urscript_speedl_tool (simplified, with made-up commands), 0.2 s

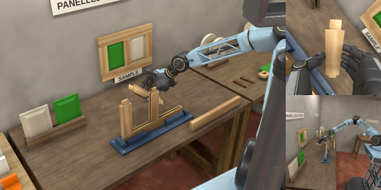R 13 840 1258, -56 79 26, 7 -27 96, 44, tips 0 -34 175, 30 33 177, 0 33 178, -30 33 178. Base. Camera 1814, -1 56 83, 100 1 0

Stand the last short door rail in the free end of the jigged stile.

speedl(in_tool([-0.049, 0.069, -0.156, -0.52, 0.66, 0.68]), a=5)
rq_move(206)
set_thumb([0.000, 0.000, 0.000])
set_index([0.000, 0.000, 0.000])
set_middle([0.000, 0.000, 0.000])
set_ring([0.000, 0.000, 0.000])
set_base([0.000, 0.000, 0.00])
